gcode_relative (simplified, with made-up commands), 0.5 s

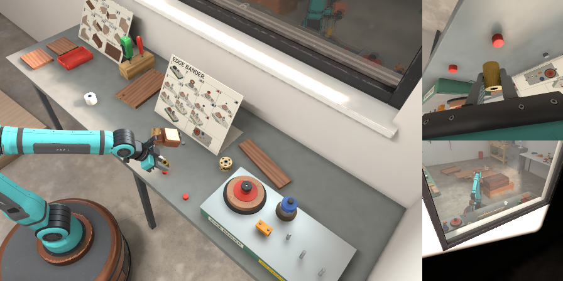R 474 -331 86, 47 -38 -80, 63 78 0, 27. Base. Camera -23 -933 1175, 51 38 -77, 62 -79 2

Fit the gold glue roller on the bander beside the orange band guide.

G91 G1 X7.6 Y-117.3 Z31.3 A0.3 B0.4 C-7.6 S0.0
